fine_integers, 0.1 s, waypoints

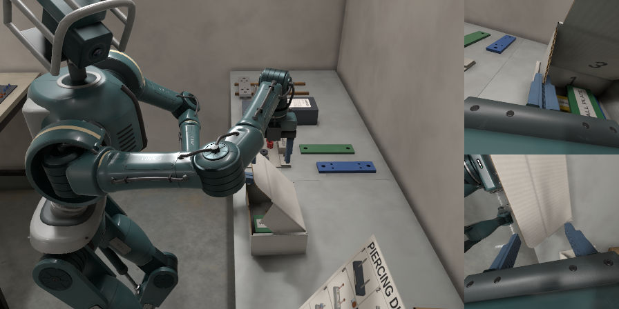R 481 -43 274, 0 0 -100, 100 -3 0, 76. L 476 104 99, 98 0 -19, 1 -100 1, 2. Base. Camera 335 -964 889, 4 84 -55, 100 -5 0
48133,-4258,27392,-22559,-21795,2,7594,47610,10382,9919,24213,206,19912,204,0,0,0

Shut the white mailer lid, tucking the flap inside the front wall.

49149,4653,24983,-22409,-21954,-61,7594,47677,10422,9824,24313,233,19879,31,17,-2,3
